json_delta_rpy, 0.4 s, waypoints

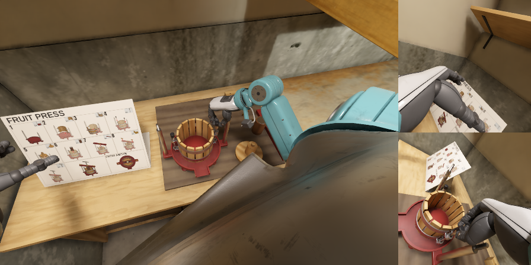R 343 -342 206, 4 3 -100, 95 32 5, 7, tips 15 33 124, 22 57 126, 4 53 125. L 433 120 385, 55 -77 -32, -81 -59 1, 96, tips 15 12 123, 21 -106 124, 4 -106 125. Base. Head -39 55. Camera 85 -46 696, 44 -36 -82, -63 -77 0

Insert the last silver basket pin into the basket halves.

{"right": {"position": {"x": -1.1, "y": 0.2, "z": -17.8}, "grip": 0.00, "thumb": {"thumb_x": 3.0, "thumb_y": 12.0, "thumb_z": -4.0}, "index": {"index_x": -1.2, "index_y": -10.4, "index_z": -3.9}, "middle": {"middle_x": 0.0, "middle_y": 0.0, "middle_z": -1.0}}, "left": {"position": {"x": 0.0, "y": 0.1, "z": 0.0}}, "base": {"forward": -0.2, "left": -0.1, "turn_left": 0.0}, "head": {"pan": 0.1, "tilt": 0.0}}
